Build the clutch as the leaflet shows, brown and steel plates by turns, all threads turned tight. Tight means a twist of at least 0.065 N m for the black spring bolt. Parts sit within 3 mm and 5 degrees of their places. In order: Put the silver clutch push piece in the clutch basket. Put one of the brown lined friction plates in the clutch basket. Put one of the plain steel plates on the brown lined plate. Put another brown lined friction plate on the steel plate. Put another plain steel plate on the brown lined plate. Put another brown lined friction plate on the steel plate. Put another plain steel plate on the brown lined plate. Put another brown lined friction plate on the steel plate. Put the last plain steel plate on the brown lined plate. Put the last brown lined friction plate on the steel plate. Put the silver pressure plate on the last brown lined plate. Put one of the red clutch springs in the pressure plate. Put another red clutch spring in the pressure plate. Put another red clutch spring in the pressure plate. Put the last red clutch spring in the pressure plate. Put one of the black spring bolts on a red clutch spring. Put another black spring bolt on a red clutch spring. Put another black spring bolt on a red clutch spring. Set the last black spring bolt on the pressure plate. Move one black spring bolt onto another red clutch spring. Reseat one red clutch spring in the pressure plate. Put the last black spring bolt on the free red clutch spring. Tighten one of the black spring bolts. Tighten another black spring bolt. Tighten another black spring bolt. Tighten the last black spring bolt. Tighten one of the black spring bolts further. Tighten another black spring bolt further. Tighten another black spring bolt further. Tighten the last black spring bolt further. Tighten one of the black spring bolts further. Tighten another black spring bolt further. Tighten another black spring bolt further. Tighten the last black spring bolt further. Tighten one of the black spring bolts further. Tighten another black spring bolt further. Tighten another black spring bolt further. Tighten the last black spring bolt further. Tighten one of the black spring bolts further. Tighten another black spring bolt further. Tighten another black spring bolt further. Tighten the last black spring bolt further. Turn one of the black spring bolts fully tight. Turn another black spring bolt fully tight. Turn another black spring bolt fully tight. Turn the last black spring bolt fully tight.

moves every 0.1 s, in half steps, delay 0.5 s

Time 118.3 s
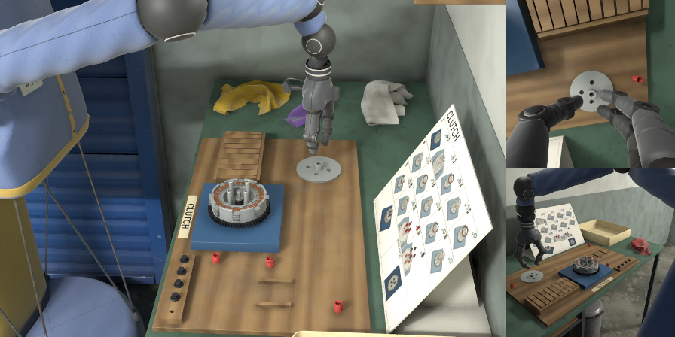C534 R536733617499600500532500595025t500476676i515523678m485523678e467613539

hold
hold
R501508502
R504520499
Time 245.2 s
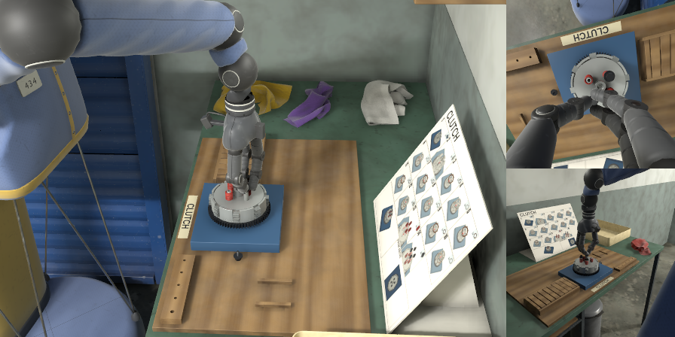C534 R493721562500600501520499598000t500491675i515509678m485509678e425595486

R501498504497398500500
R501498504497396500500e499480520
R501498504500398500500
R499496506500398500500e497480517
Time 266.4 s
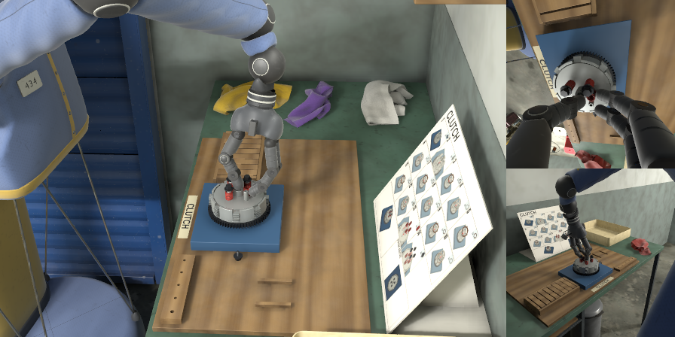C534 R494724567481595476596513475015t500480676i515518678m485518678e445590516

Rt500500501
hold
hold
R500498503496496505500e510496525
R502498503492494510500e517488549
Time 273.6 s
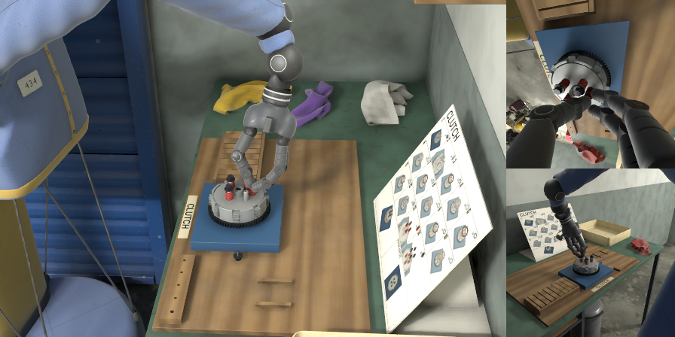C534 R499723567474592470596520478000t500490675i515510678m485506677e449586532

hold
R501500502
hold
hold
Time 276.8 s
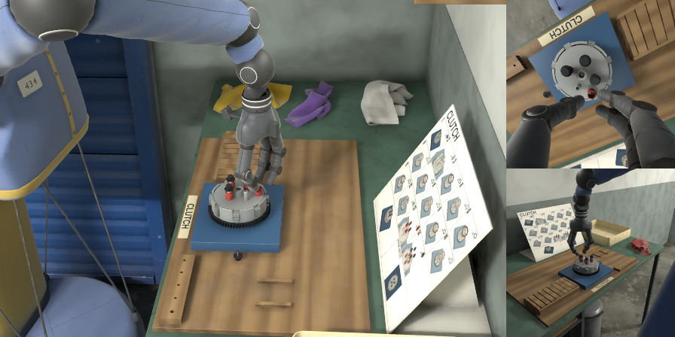C534 R501721566500600500558500581019t500479676i515520678m485520678e429589495

R500506503
R501508502
R501510502
R500510503
R498510504
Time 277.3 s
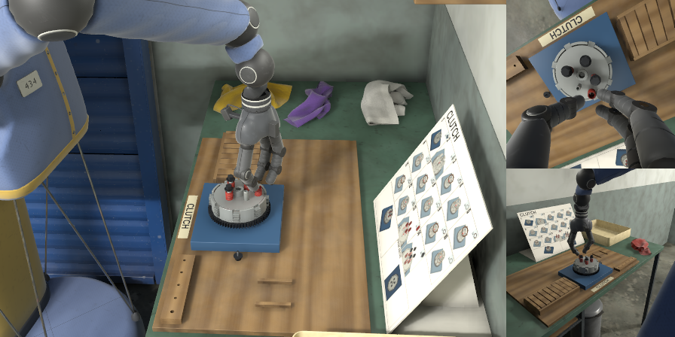C534 R501721566500600500558500581019t500479676i515520678m485520678e429590495

R500508503
R500508503
R500508503
R500506503
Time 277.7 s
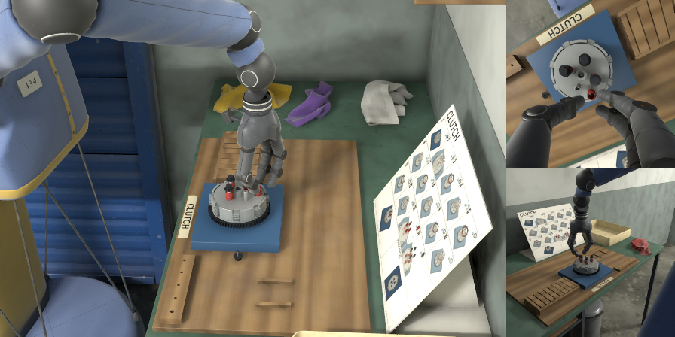C534 R501723566500600500558500581019t500479676i515520678m485520678e431591494

hold
hold
Ri500499500m500499500
Rt500505500i500495500m500495500
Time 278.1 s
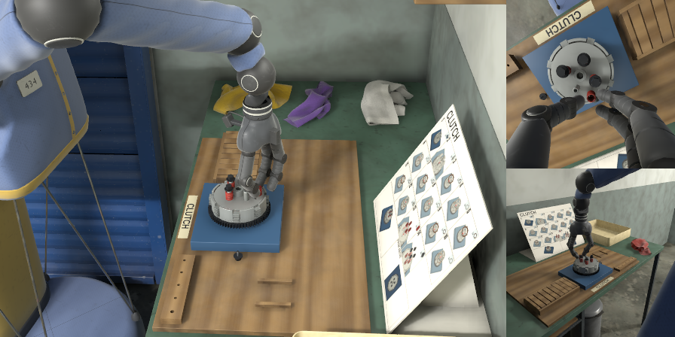C534 R501726566500600500558500581019t500479676i515520678m485520678e432593494

hold
Ri500495500m500495500
Rt500501500i500498500m500499500
Rt500503498i500497498m500498499
Rt500505498i500496498m500498499
hold
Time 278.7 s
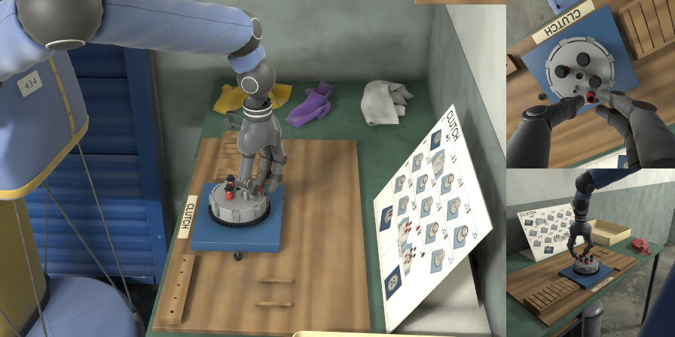C534 R501726566500600500558500581014t500481676i515518678m485518678e432593494

Ri500494498m500497499
Rt500504499
hold
hold
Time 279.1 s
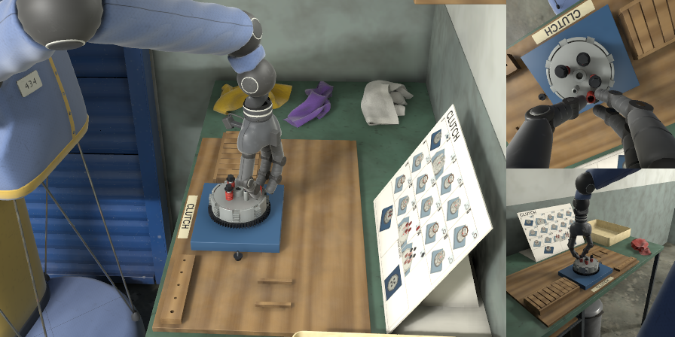C534 R501726566500600500558500581010t500483676i515516678m485514678e432593494

R497484502
R497472502500502500500
R498464501500504500500
R497464500498508501500e490482502
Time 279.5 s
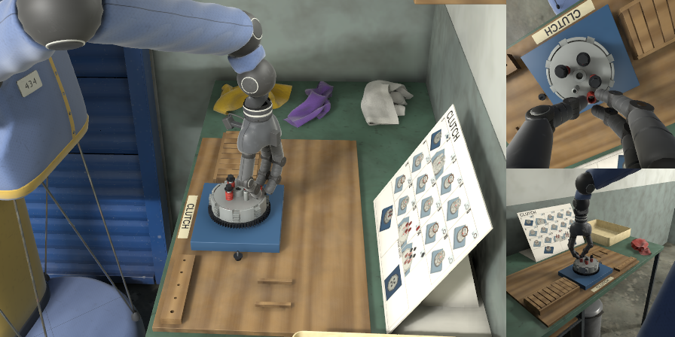C534 R501726566500600500558500581007t500484676i515516678m485512677e432593494

R488474496498524501500e487490495
R477486492500540500500e485504481
R472496485500550500500e484514470
R471496483500550500500e484514470
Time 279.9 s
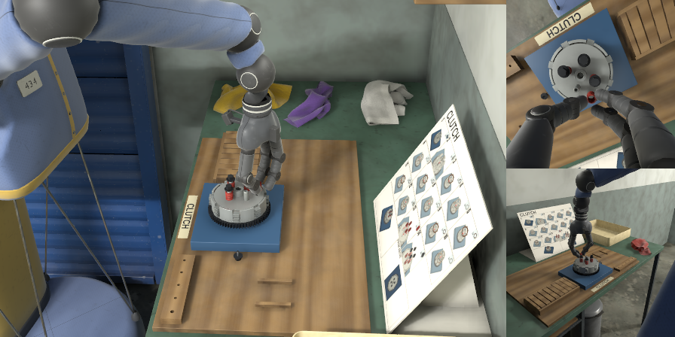C534 R501722566500600501559499580007t500484676i515516678m485512677e430591494

R476498490500540500500e488512476
R481498494500530500500
R489498498498518501500
hold
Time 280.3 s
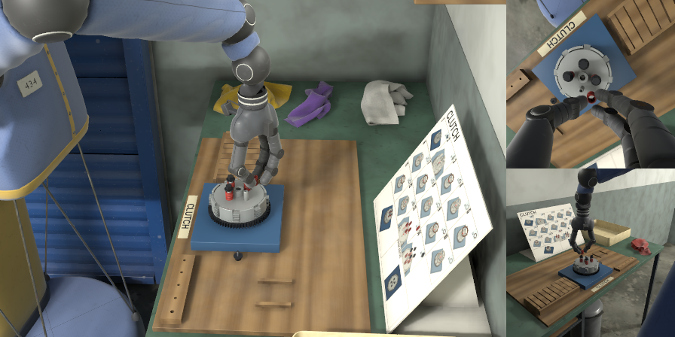C534 R497719564500600500577500563007t500484676i515516678m485512677e426590491

hold
R498498501500500500500
hold
hold
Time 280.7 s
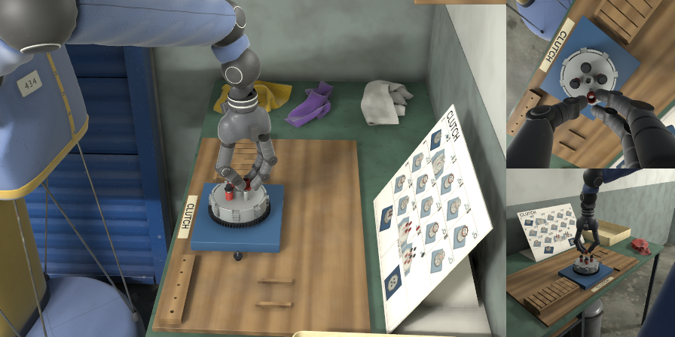C534 R494719562500600500590500544007t500484676i515516678m485512677e424591488

hold
hold
hold
hold
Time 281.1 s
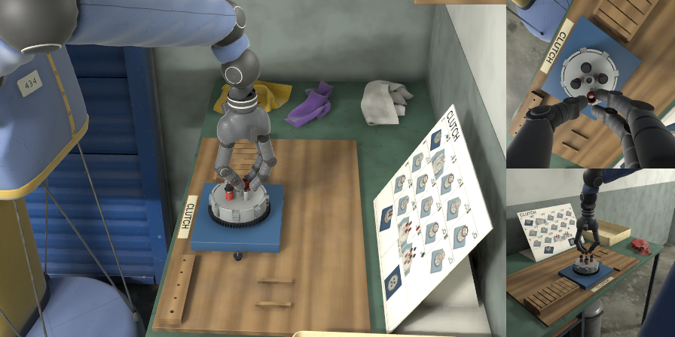C534 R494719561500600500590500543007t500484676i515516678m485512677e424591488

hold
R499500506
R500502507
R499506506
R498508504
R498508501
R500508503
hold
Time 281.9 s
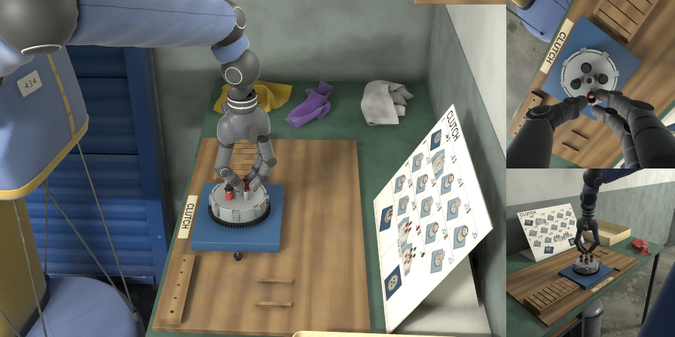C534 R494719562500600500590500543007t500484676i515516678m485512677e425592488

hold
hold
hold
hold
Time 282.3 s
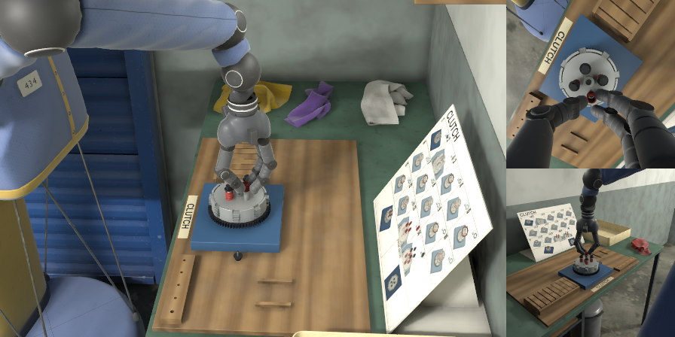C534 R494721562500600500590500543007t500484676i515516678m485512677e426593488

R498500501
R498502501
R498506501
R498506501
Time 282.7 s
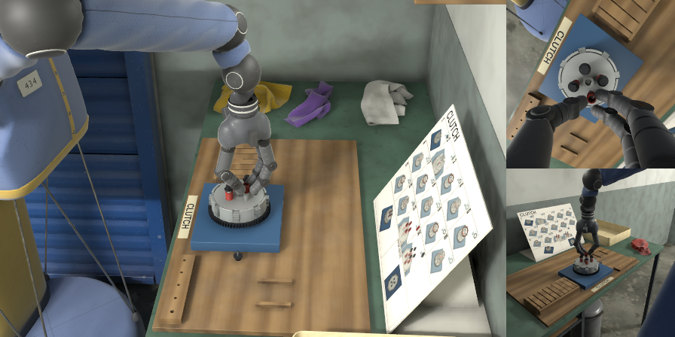C534 R494722562500600500590500543007t500484676i515516678m485512677e426593488

R498508501
R500506503
R500506503
R498506501
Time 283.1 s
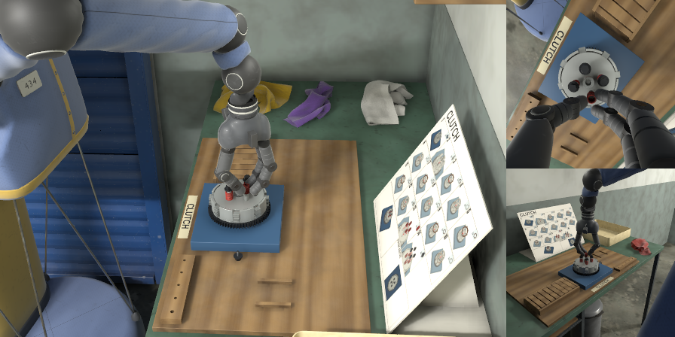C534 R494723562500600500590500543007t500484676i515516678m485512677e426594488

R498506501
hold
hold
hold
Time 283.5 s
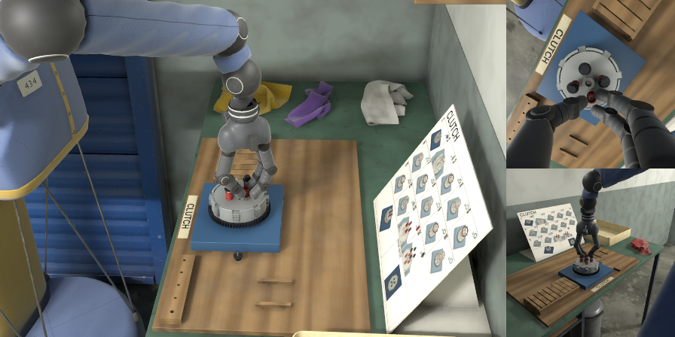C534 R494725562500600500590500543007t500484676i515516678m485512677e427595487

Rt500502499i500497499
Rt500501500i500499500
Rt500498500i500502500m500502500
Rt500497500i500503500m500503500
hold
Rm500502500
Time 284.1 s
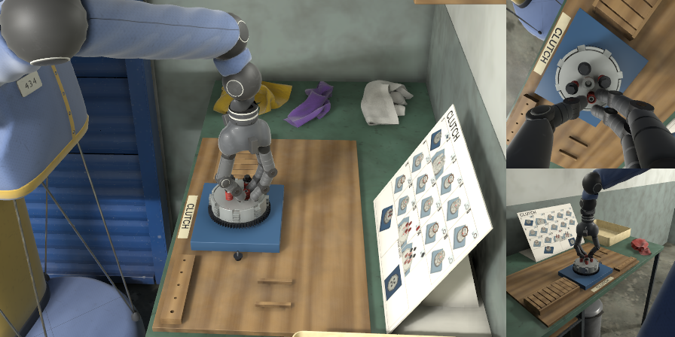C534 R494726562500600500590500543007t500484676i515516678m485512677e427596487

Rt500499500m500503501
Rt500499500m500504501
hold
R498496501m500503501
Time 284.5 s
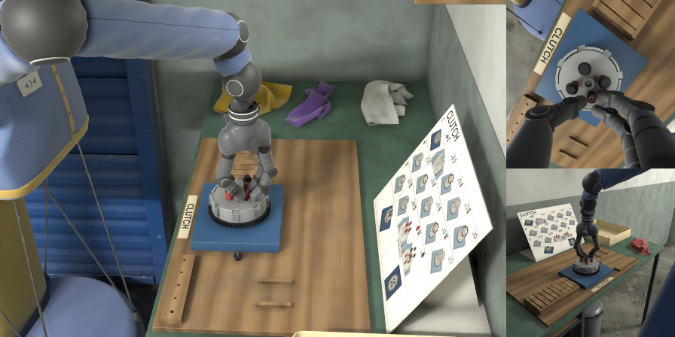C534 R494726562500600500590500543011t500482676i515518678m485513676e427596487

hold
R498496504
Rt500499500
hold
hold
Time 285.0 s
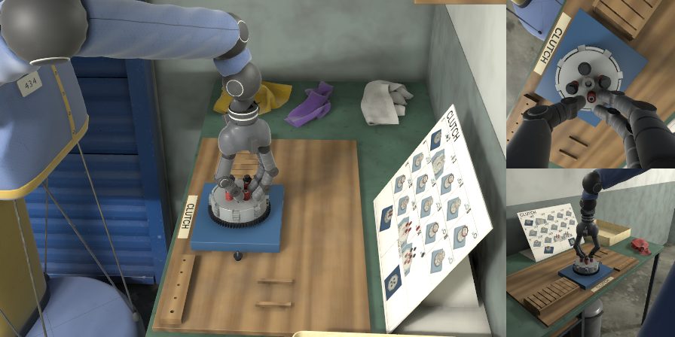C534 R494726562500600500590500543016t500480676i515519678m485518678e427596487

R498484501e494492502
R498470501e490484502
R500458503e486480500
R500454503
R498460501
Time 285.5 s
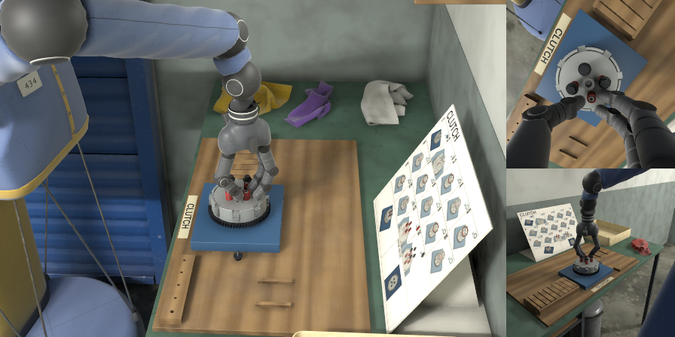C534 R494726562500600500590500543017t500480676i515519678m485519678e427596487

R500470503
R498484504
hold
hold
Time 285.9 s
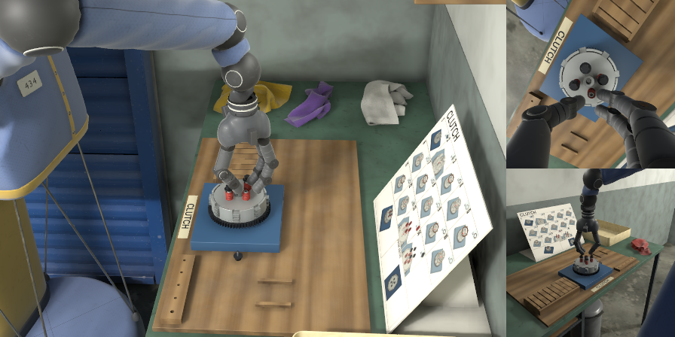C534 R494719562500600500590500543017t500479676i515519678m485519678e424591488

hold
Rt500497502i500503501m500504501
Rt500480507i500520506m500521506
Rt500454507i500540506m500540506
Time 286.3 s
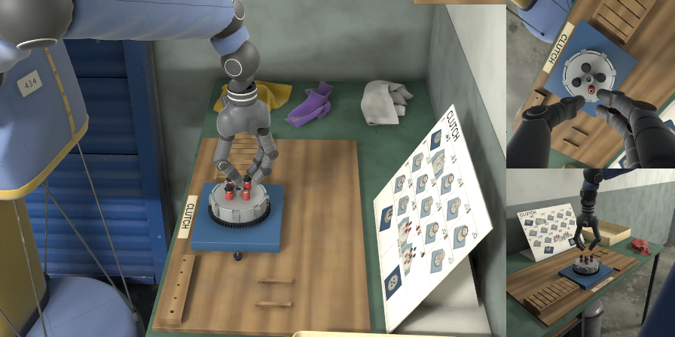C534 R494715562500600500590500543017t500479676i515519678m485519678e423590488

Rt500442501i500559500m500559500
Rt500451495i500548496m500548496
Ri500535493m500535493
Rt500484494
hold
Rt500495498
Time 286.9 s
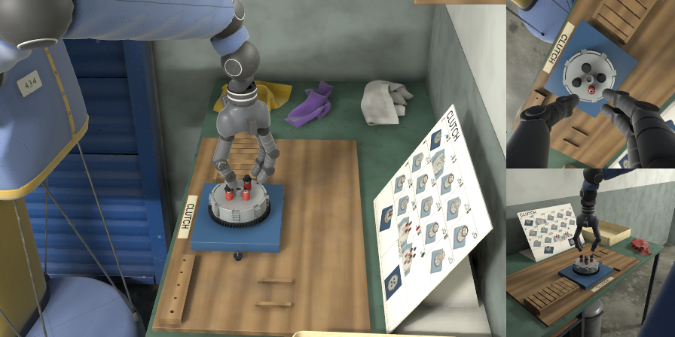C534 R494715562500600500590500543074t500450684i515546685m485546684e423590488

R498498497500488500500t500508500i500492500m500492500
R495498486500468500500t500513500i500488500m500488500
R491498472500446500500t500513500i500489500m500488500e479492488
R488498462500424500500t500510500i500490500m500489500e472488485
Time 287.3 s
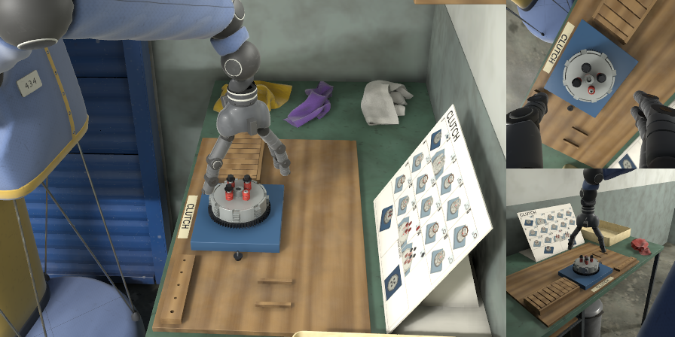C534 R494715562500600500590500543152t500410677i515589679m485589678e423590488

R487500458499412498500t500507500i500489500m500489500e469488483
R486500456499408498500t500506500i500489500m500489500e470492482
R487502458498408501500t500506500i500490500m500489500e471490483
R489504459498408501500t500507500i500489500m500489500e475494486
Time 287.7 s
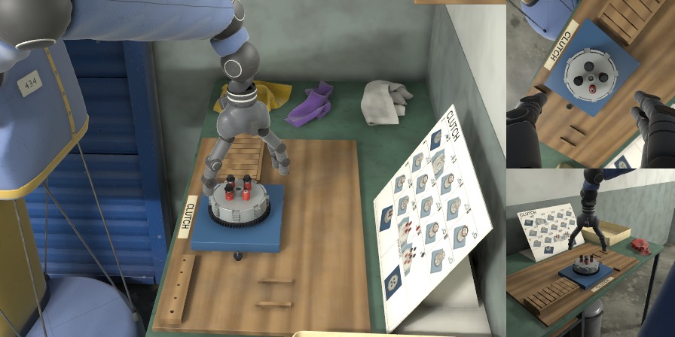C534 R493715560500600500583500556140t500418677i515580679m485580678e421589486

R490510461497406500500t500507500i500489500m500488500e478496486
R492512464499406498500t500508500i500489500m500488500e481496487
R493516466500406500500t500508500i500489500m500488500e486496490
R494522467498406501500t500509500i500489498m500488495e491500494
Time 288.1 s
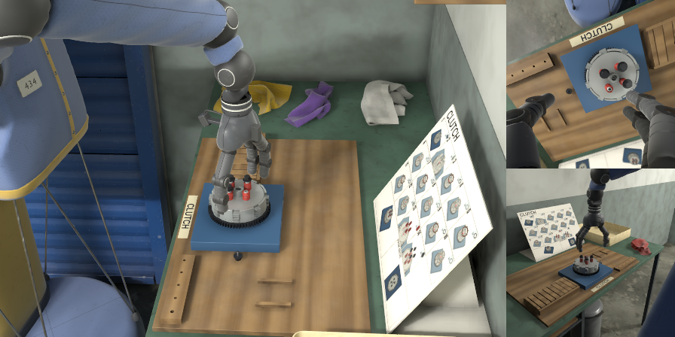C534 R491716550500600500534500594118t500427677i515568679m485567678e414586483

R498526472497404500500t500509500i500488493m500488490e498502497
R498530477499404498500t500509499i500488487m500487483e502504499
R500532478500404500500t500509500i500487484m500489487e504504499
R498536477500408500500t500511493i500489488m500490491e507516493
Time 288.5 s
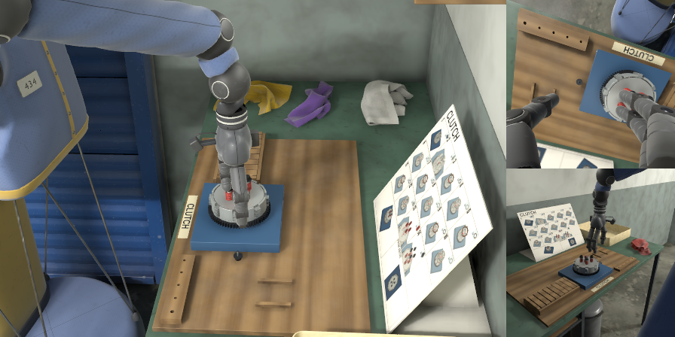C534 R489718542500600500468500595096t500436677i515555678m485553678e410584481

R499538481499418498500t500512489i500490494m500490497e512552468
R501542487499432498500t500512485i500490498m500494499e513580449
R499548496499456498500t500512488i500494500m500495500e520586455
R501548504499474498500t500510492i500495500m500496500e523576467
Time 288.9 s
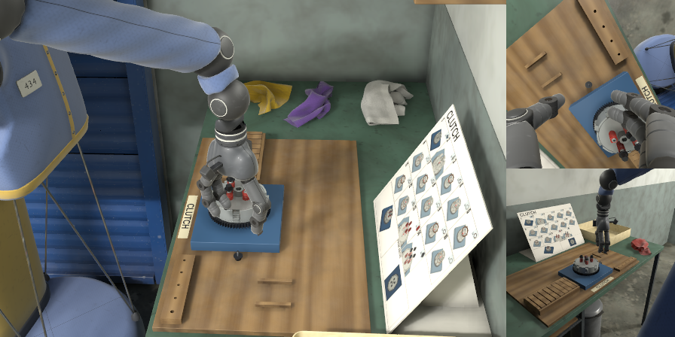C534 R489725536500600501415500552069t500446676i515539669m485536665e410584481

R500538510497488500500t500507497i500497500e521560478
R499526508500494500500t500505499e517548486
R499512506500498500500t500505500e507534485
R498504501e502528486
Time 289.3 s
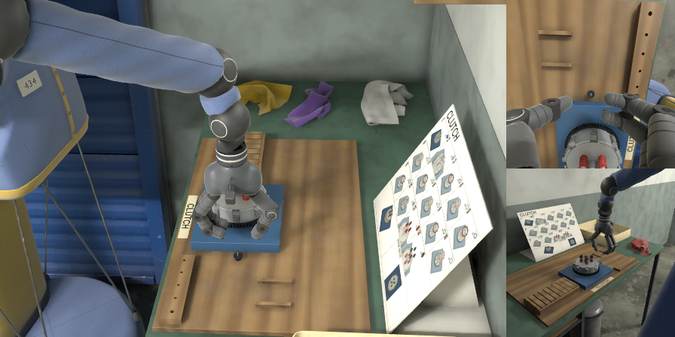C534 R489733532500600501400500501042t500462664i515527660m485526660e412596474

Rt500504499i500499499m500499499
Rt500503500i500499500m500499500
Rt500501500i500498500
Ri500500501m500500501
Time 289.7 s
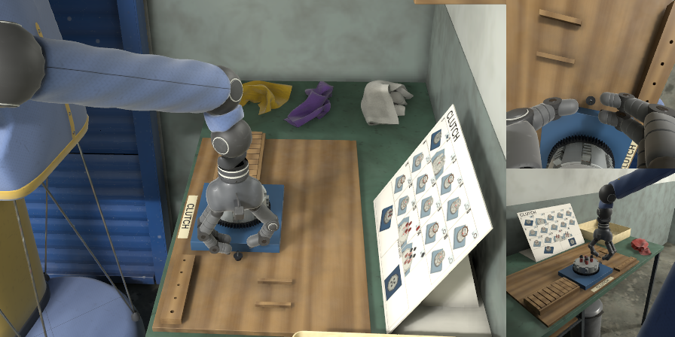C534 R489741533500600500400500492030t500471658i515523660m485523660e415606470

Rt500501500i500501500
Rt500501500i500501500
hold
hold
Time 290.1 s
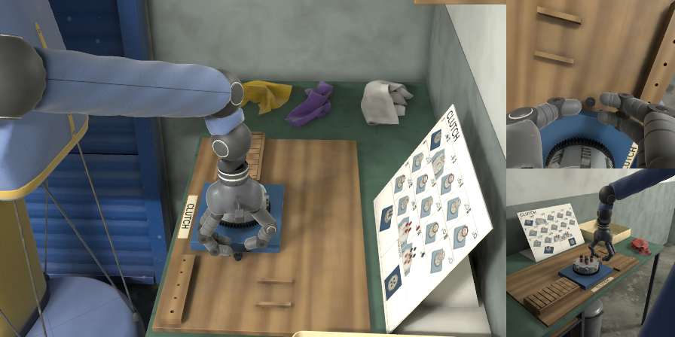C534 R489742533500600500400500492024t500475658i515522660m485522660e415607469

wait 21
R498506504e504520492
R498516504e505534487
R498522504e507540485
R498520501e505536487
R497518502e506530491
R498516504
hold
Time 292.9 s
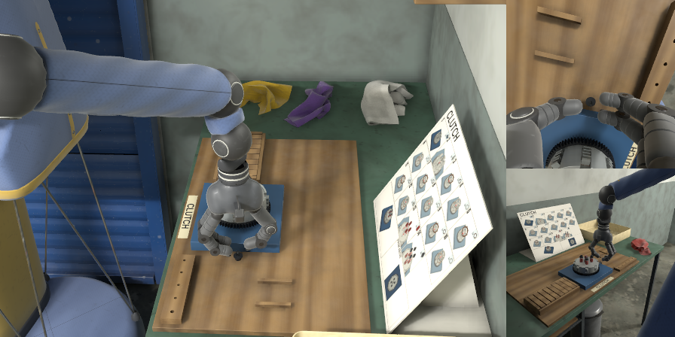C534 R489743533500600500400500492024t500476658i515522660m485523660e416610468

R500500503
hold
hold
hold
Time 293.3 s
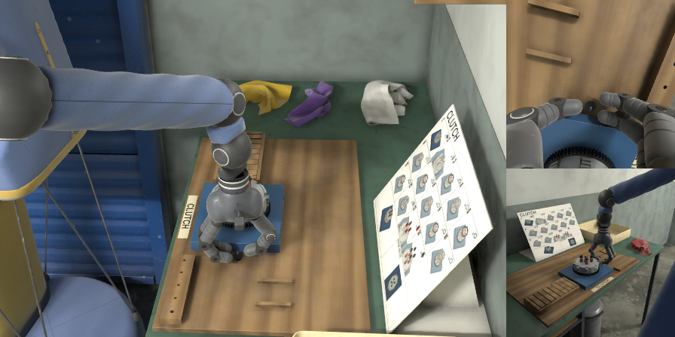C534 R489748533500600500400500492024t500476658i515522660m485523660e417616466

R500500503
R500502503
R498502501
R498502501
hold
R500500503
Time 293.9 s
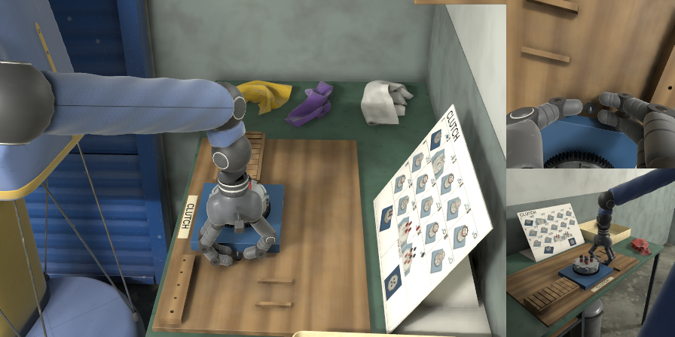C534 R489749533500600500400500492024t500476658i515522660m485523660e417616467

R500500503
R500502503
R498502501
R498498501
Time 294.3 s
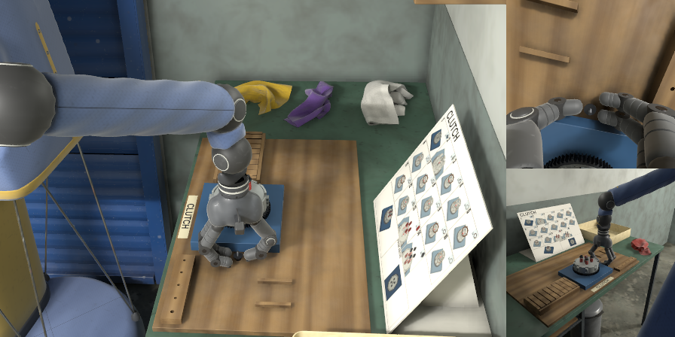C534 R489750533500600500400500492024t500476658i515522660m485523660e417616466

hold
hold
hold
hold
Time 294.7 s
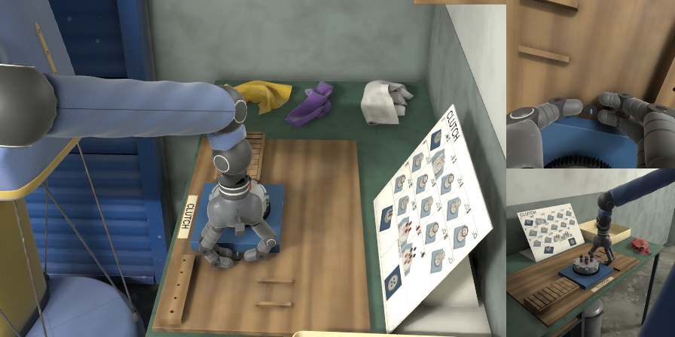C534 R489750533500600500400500492024t500476658i515522660m485522660e417617466

hold
Ri500499500m500499500
Rt500505500i500495500m500495500
hold
Ri500495500m500495500
Rt500503500i500495500m500495500
Rt500498500i500495500m500499500
Ri500495500m500501500
Ri500495500
Ri500495500
R498500504i500495500
